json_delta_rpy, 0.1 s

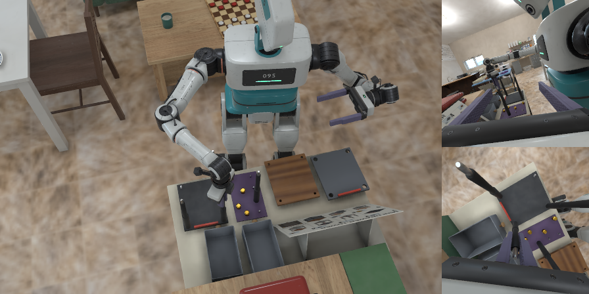R 562 -201 190, 0 0 -100, -88 47 0, 17. L 264 216 334, 20 -98 -7, -96 -18 -19, 128. Base. Camera 1310 -186 1819, -52 -1 -85, 4 100 -3

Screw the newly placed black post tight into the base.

{"right": {"grip": 0.29}}
